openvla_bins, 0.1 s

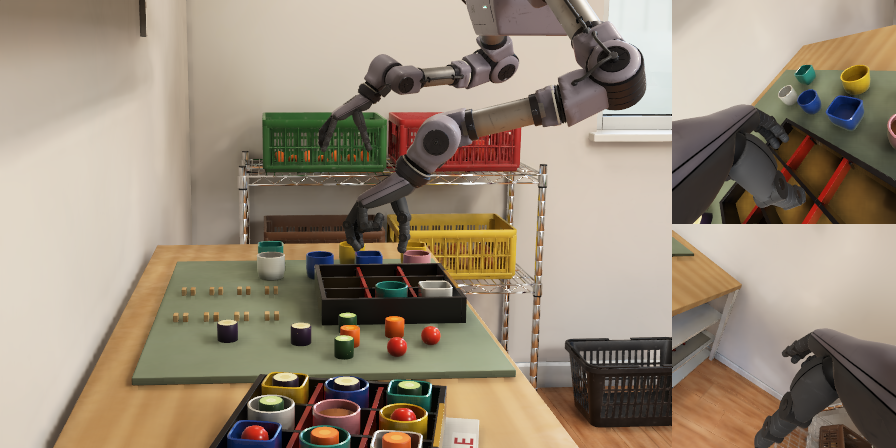R 26 -202 2457, 0 98 20, -100 1 -7, 96, tips 15 -12 123, 26 105 124, 5 106 125, -16 106 122, -40 102 103. L 79 36 1691, 0 98 20, 95 6 -30, 64, tips 15 -7 125, 24 -86 126, 5 -86 126, -11 -40 66, -27 -38 59. Base. Camera 478, 0 -98 -20

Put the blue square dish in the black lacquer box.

128 128 128 128 128 128 255 128 128 128 128 128 128 128 128 128 128 128 128 128 128 128 126 124 146 128 116 125 172 128 128 128 128 128 128 128 128 128 128 128 128 128 128 128 128 128 128
